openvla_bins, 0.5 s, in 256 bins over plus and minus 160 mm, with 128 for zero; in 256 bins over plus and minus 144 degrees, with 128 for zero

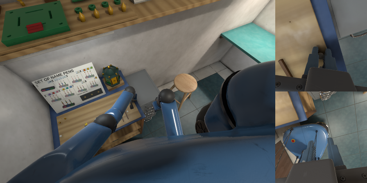R 134 116 773, -3 42 91, 94 -30 18, 28. L -52 77 996, 1 34 94, 100 6 -3, 15. Base. Camera 927, 0 -50 -87

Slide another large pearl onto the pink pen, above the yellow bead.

128 128 128 128 128 128 75 94 129 77 128 128 128 32 128 128 128
